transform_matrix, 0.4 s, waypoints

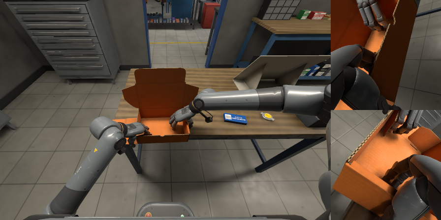R 507 -89 822, 1 -8 -100, 0 100 -8, 67, tips 17 5 124, 27 89 125, 6 89 124, -16 88 121. L 423 126 828, 0 0 -100, -70 72 0, 58, tips 17 -10 124, 27 -84 125, 6 -84 124, -16 -84 121. Base. Head 0 49. Camera 125 1 1391, 66 0 -75, 0 -100 0
right matrix: -1.000 -0.003 0.014 0.507 -0.004 0.997 -0.078 -0.089 -0.014 -0.078 -0.997 0.822; gripper: 0.067; thumb: 0.017 0.005 0.124; index: 0.027 0.089 0.125; middle: 0.006 0.089 0.124; ring: -0.016 0.088 0.121
left matrix: -0.718 -0.696 -0.004 0.423 -0.696 0.718 -0.004 0.126 0.006 0.000 -1.000 0.828; gripper: 0.058; thumb: 0.017 -0.010 0.124; index: 0.027 -0.084 0.125; middle: 0.006 -0.084 0.124; ring: -0.016 -0.084 0.121
base: 0.000 0.000 0.000
head: 0.001 0.850

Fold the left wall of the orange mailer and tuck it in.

right matrix: -1.000 -0.001 0.009 0.508 -0.002 0.993 -0.121 -0.095 -0.009 -0.121 -0.993 0.808; gripper: 0.040; thumb: 0.017 0.015 0.123; index: 0.026 0.081 0.125; middle: 0.006 0.083 0.124; ring: -0.016 0.081 0.121
left matrix: -0.710 -0.704 0.014 0.424 -0.705 0.709 -0.027 0.135 0.009 -0.029 -1.000 0.832; thumb: 0.017 -0.009 0.124; middle: 0.006 -0.084 0.125; ring: -0.016 -0.085 0.121
